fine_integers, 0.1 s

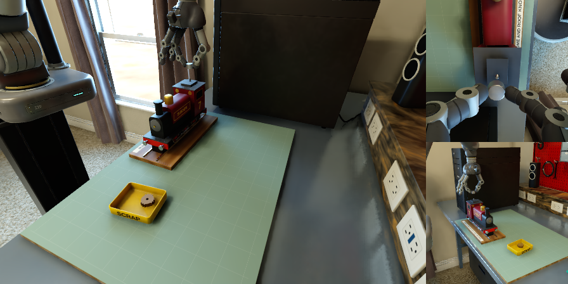R 445 356 261, 0 0 -100, -100 -9 0, 21, tips 0 -24 175, 30 94 176, 0 20 178, -30 94 176. Base. Camera 938 -273 456, -44 71 -55, 84 54 2
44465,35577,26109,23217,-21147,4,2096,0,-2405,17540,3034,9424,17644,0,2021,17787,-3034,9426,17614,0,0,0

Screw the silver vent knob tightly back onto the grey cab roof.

44470,35595,25394,23195,-21173,1,549,0,-1799,17354,3034,9431,17638,0,1118,17488,-3034,9429,17609,-2,0,1
